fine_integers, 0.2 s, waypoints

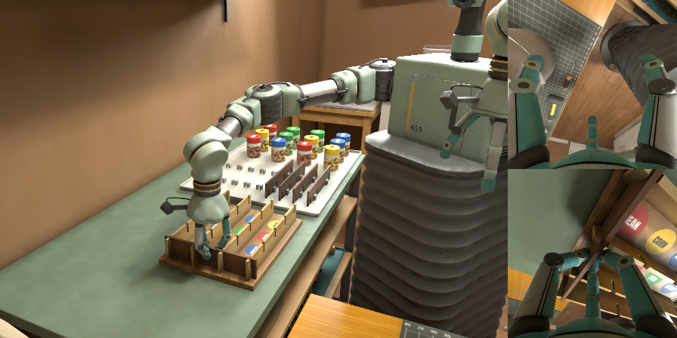R 641 -149 52, 1 1 -100, -83 -55 -2, 1, tips 0 -11 146, 4 5 145, -6 5 144. L 303 257 327, 0 0 -100, 0 -100 0, 142, tips 0 82 147, 71 -41 147, -71 -41 147. Base. Camera 1000 618 594, -49 -79 -37, -85 53 0
64086,-14932,5242,-27559,14773,-82,71,0,-1133,14573,425,464,14504,-576,472,14409,30316,25693,32739,31389,-2,-22,14210,0,8202,14656,7108,-4106,14653,-7107,-4105,14654,0,0,0

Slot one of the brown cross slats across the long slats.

63992,-15050,5236,-27551,14752,-87,288,0,-1333,14573,625,564,14504,-776,572,14409,30362,25678,32726,31398,-3,-9,14210,0,8202,14656,7109,-4106,14652,-7109,-4106,14652,10,15,10
